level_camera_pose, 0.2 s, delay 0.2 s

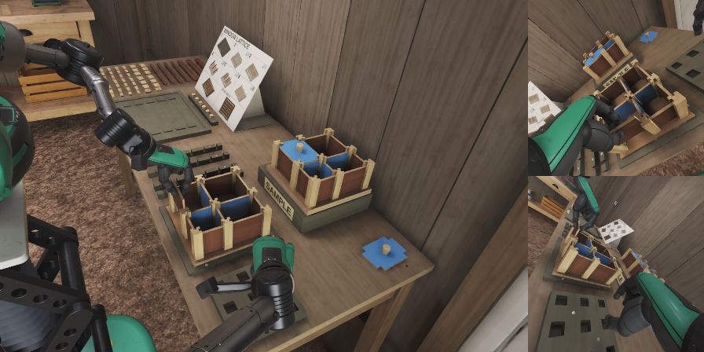R 34 591 458, 1 94 35, 1 -35 94, 19, tips 15 23 125, 15 71 125, 6 43 74, -10 41 66, -21 39 59. L -175 576 671, 1 100 2, -88 2 -48, 1, tips 14 -39 124, 23 -55 125, 7 -55 125, -10 -42 56, -22 -42 51. Base. Camera 703, 4 61 79, 100 -6 0
R508648364501594535501465594019t500500500i500500500m500500500r500500500l500500500 L456644418501600502412502452001t500500500i500500500m500500500r500500500l500500500 B500500500

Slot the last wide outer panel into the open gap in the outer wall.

R508648365501594535501465594019l500500499 L456654418501600502412502452000t501488496i499507497m499508496l501501500
